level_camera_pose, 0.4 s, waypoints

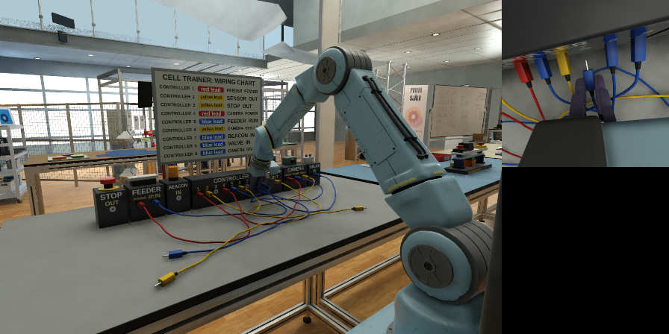R 5 231 966, -26 89 37, 82 0 57, 12. Base. Camera 293, 0 17 99, 100 1 0
R501558491474589537582500557012 B500500500

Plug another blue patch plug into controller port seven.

R501558493474589537582500557001
